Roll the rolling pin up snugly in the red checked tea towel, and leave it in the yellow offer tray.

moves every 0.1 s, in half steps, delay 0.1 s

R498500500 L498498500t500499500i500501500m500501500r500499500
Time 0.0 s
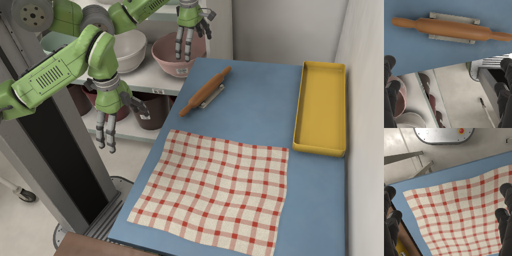C546 R435657405500600501552500585126t518426647i518574647m482574647r482426647e363616389 L483657499500600500449500414126t518574647i518426647m482426647r482574647e413617474

R490502494500492500500t500506500i500494500m500494500r500506500 L504506500500508500500t500494500i500506500m500506500r500494500
R480508485500480500500t500512500i500489500m500489500r500511500 L514520498500522500500t500488500i500512500m500512500r500488500
R471514477500472500500t500511500i500489500m500489500r500511500 L520532497500532500500t500489500i500512500m500512500r500488500
R467516473500468500500t500509499i500489499m500489499r500511499 L522536497500536500500t500491500i500511500m500511500r500489500
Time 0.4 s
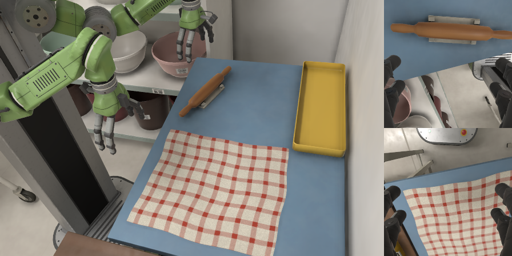C546 R432659402500600501541499591111t518437647i518564647m482564647r482436647e359618388 L485661498500600500438500422110t518563647i518437647m482437647r482563647e416620475

R467516473500466500500t500506500i500489500m500489500r500511500 L520534495500538498500t500494500i500511500m500511500r500489500e514516504
R467516473500464500500t500505500i500489500m500489500r500511500 L516532496500538498500t500495500i500511500m500511500r500489500
R465516473498466500500t500506500i500488500m500488500r500512500 L512530494500538498500t500495500i500511500m500511500r500489500
R465514473498466500500t500507500i500489500m500489500r500511500 L510526494500536498500t500493500i500511500m500511500r500489500
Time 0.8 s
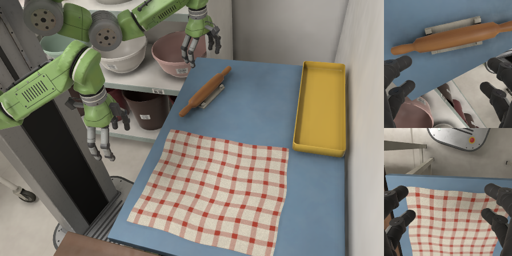C546 R425662396500600501517499598091t518444647i518551647m482551647r482449647e352622387 L490668498500600500419500442090t518556647i518450647m482450647r482550647e418624476

R465516473500466502500t500508500i500489500m500489500r500511500 L506524492500536500500t500492500i500504500m500504500r500496500
R467516473500466502500t500508500i500488500m500488500r500512500 L504522490500538500500t500491500i500504500m500504500r500496500
R467516473500466500500t500508500i500495500m500495500r500505500 L502520490500538500500t500495500i500501500m500501500r500499500
R467516473498464500500t500509500i500495500m500495500r500505500 L500520490500538500500t500496500i500514499m500514499r500486499
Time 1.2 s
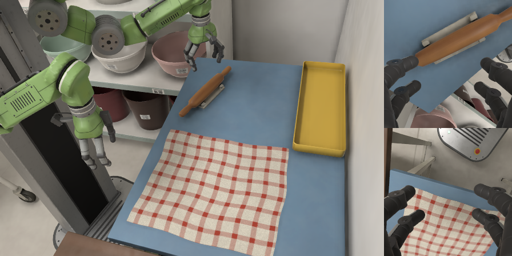C546 R419665391500600501492499600068t518454647i518538647m482538647r482462647e345626387 L491673496500600500406500466075t518546647i518455647m482455647r482544647e419627476

R465516473498464500500t500509500 L498518488500538498500t500501500i500502500m500502500r500498500
R467516473500466500500t500500499 L496514488500538498500t500497500
R467516473500466500500t500508499i500485497m500485497r500515497 L494514488500538500500
R467516473500466502500t500503500i500499500m500499500r500501500 L496512488500538500500i500497500m500497500r500503500
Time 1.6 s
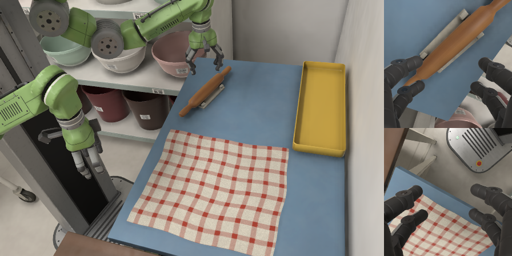C546 R412669385500600501467499595058t518460646i518534646m482534646r482466646e338629388 L491677493500600500400500493070t518544647i518459647m482459647r482541647e417630475

R465518473498466502500t500508500i500492499m500492499r500508499 L496510488500538500500
R467518475498466500500t500500501i500506501m500506501r500494501 L496508488500536500500
R467516475500464500500 L496506488500536500500
R467516473500464500500t500498500 L496506488500538500500
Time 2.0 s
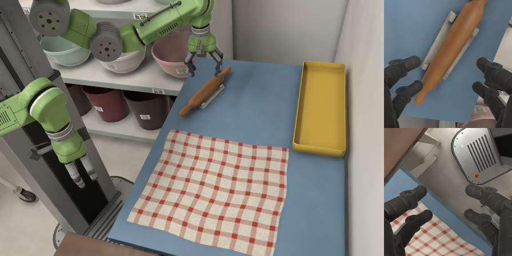C546 R405672380500600501445500583052t518465647i518532646m482532646r482468646e333632391 L490679491500600500402500520070t518543647i518457647m482457647r482543647e416632474

R467516473498466500500i500503500m500503500r500497500 L498504488500538500500
R467516473498466502500 L498504488500538500500
R467516473500466502500 L498502488500538500500
R467516473500464500500 L498500490500538500500
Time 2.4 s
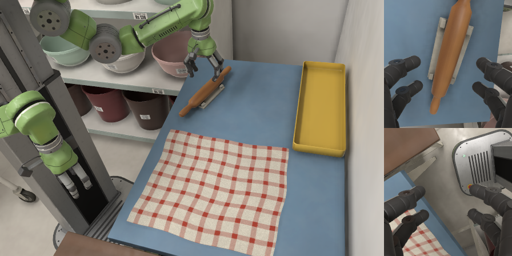C546 R399676374500600500426500567055t518464646i518535646m482535646r482465646e328635396 L490680488500600500411500547070t518543647i518457647m482457647r482543647e416633474

R469514477500468500500 L500500490500534500500
R473512479498474500500 L498502492500528500500
R484508486498484500500 L498500494500518500500
Re498500504 Le502512500
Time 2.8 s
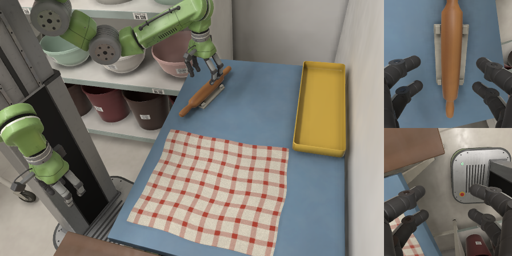C546 R394678370500600500415500552055t518464646i518535646m482535646r482465646e326636401 L490680487500600500423500564070t518543647i518457647m482457647r482543647e415634474

R498500498500498500500
hold
hold
L498502502i500501500m500501500r500499500
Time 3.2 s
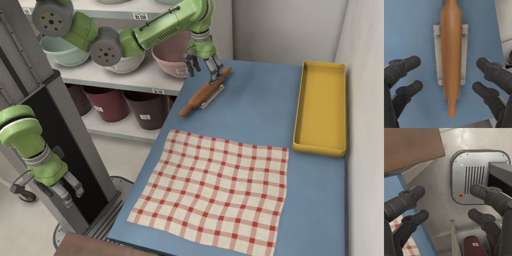C546 R394679370500600500414500551055t518464646i518535646m482535646r482465646e326636401 L490680487500600500423500564070t518543647i518457647m482457647r482543647e416635474

L500518506498498500500
L502536512498496500500t500494499i500508499m500508499r500492499
L502552516500492500500t500498500i500502500m500502500r500498500
L502558516500492500500t500496500i500505500m500505500r500495500
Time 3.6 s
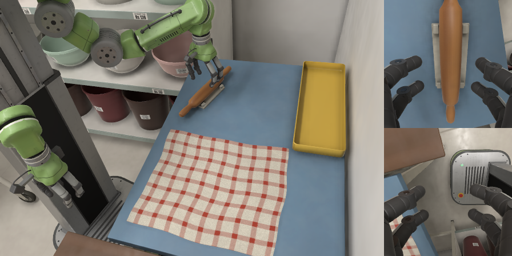C546 R394679370500600500414500551055t518464646i518535646m482535646r482465646e326636401 L490687489500600499421500562062t518540646i518462646m482462646r482538646e416637474

L500556512t500499500i500499500m500499500r500501500
L498548506t500497500i500503500m500503500r500497500
L498540502t500495500i500505500m500505500r500495500
L498530500t500495500
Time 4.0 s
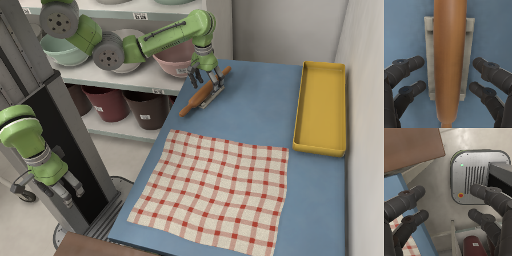C546 R394678370500600500414500551055t518464646i518535646m482535646r482465646e326636401 L490698490499600499420500560057t518537647i518464647m482464647r482536647e416640474

L498518498t500495500i500505500m500505500r500495500
Lt500495500i500505500m500505500r500495500
Lt500495500i500505500m500505500r500495500
Lt500495500i500505500m500505500r500495500
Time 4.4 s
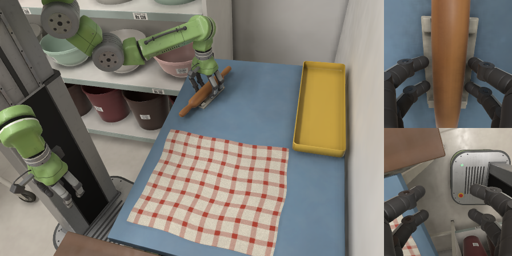C546 R394679370500600500414500551055t518464646i518535646m482535646r482465646e326636401 L490700490500600499420500560045t518531647i518470647m482470647r482530647e415640474

Lt500495500i500505500m500505500r500495500
Lt500495500i500505500m500505500r500495500
Lt500495500i500505500m500505500r500495500
L500496500t500496499i500505499m500505499r500495499
L500486500t500490497i500515496m500515496r500486496
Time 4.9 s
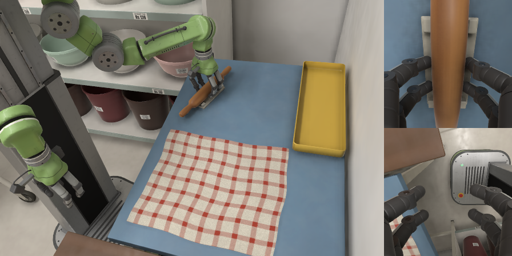C546 R394678370500600500414500551055t518464646i518535646m482535646r482465646e326636401 L490700490500600499420500560037t518526647i518473647m482473647r482526647e415640474

L500472500t500484494i500524491m500524491r500477491
L498458500t500482493i500526490m500526490r500475490
L498450500t500483494
L500456500r500476491
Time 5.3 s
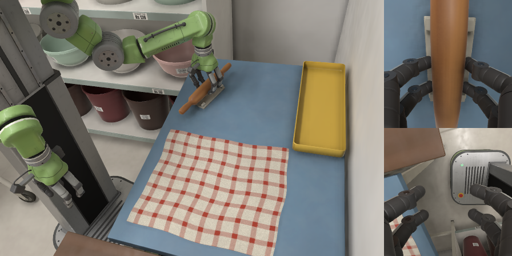C546 R394679370500600500414500551055t518464646i518535646m482535646r482465646e326636401 L490694490500600499420500560034t518525646i518475646m482475646r482525646e416639474

L500470500
L498484500500500500500
hold
hold
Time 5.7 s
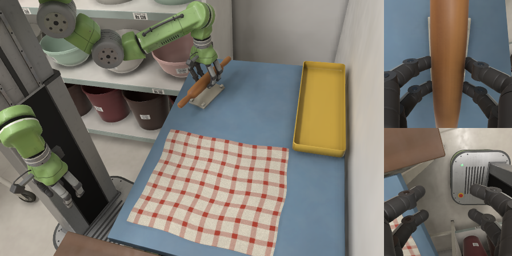C546 R394679370500600500414500551055t518464646i518535646m482535646r482465646e326636401 L490689490500600499420500560034t518525646i518475646m482475646r482525646e416637474

L500498500
B501500501
B508503507
B521509518
B535516530
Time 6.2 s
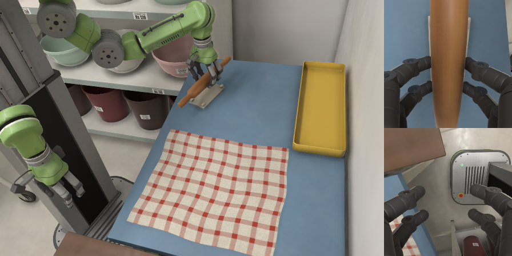C546 R396678370501600500413501550055t518464646i518535646m482535646r482465646e331636400 L491688492500600499419501559034t518525646i518475646m482475646r482525646e419637475

B545521539
B550523544
B551523544
B545520539
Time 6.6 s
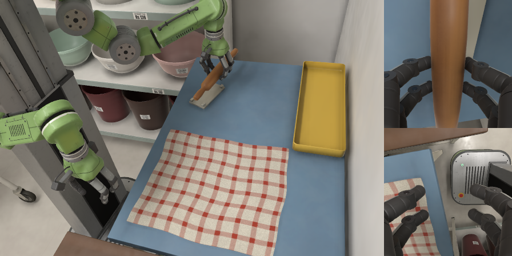C546 R426679372500600500408500540055t518464646i518535646m482535646r482465646e358636394 L506689504500600500413500549034t518525646i518475646m482475646r482525646e436637479

B533515529
B519509517
hold
hold
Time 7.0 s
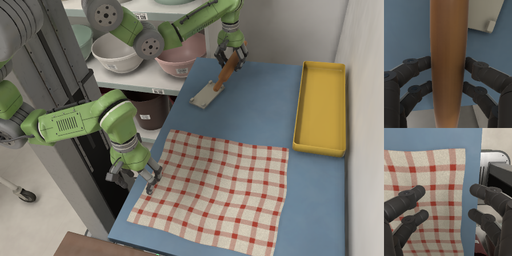C546 R445679376500600500406500533055t518464646i518535646m482535646r482465646e370635393 L515689513499600499410500543034t518525646i518475646m482475646r482525646e444637482

hold
hold
hold
hold
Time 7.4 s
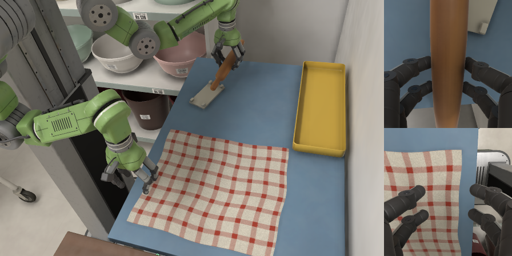C546 R442678375501600500406501533055t518464646i518535646m482535646r482465646e370636393 L513688513500600499410500543034t518525646i518475646m482475646r482525646e444637482

hold
hold
hold
hold
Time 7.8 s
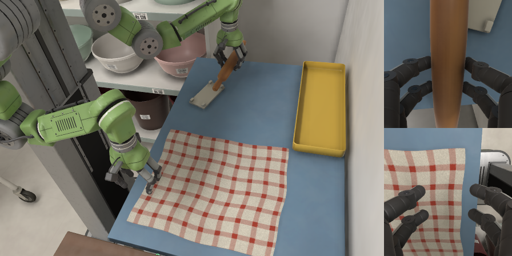C546 R443679375500600500406500533055t518464646i518535646m482535646r482465646e371636393 L514689513500600499410500543034t518525646i518475646m482475646r482525646e444637482

Rt500502500i500498500m500498500r500502500 L497498473
Rt500508500i500492500m500492500r500508500 L497498445500498500500
Rt500512500i500488500m500488500r500512500 L496500416
Rt500503500i500496500m500496500r500504500 L494500397500498500500
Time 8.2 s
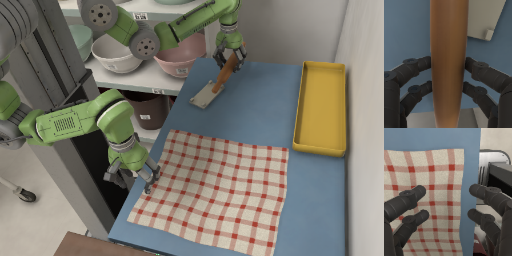C546 R443678375500600500406500533047t518469647i518532647m482532647r482468647e371636393 L514689505500600500409500542034t518525646i518475646m482475646r482525646e441637480

Rt500512497i500482495m500482495r500518495 L490500385500498500500
Rt500503500i500497500m500497500r500503500 L486498382498496500500
Rt500508498i500489497m500489497r500511497 L482498383
Rt500516495i500479492m500479492r500521492 L476500384498496500500
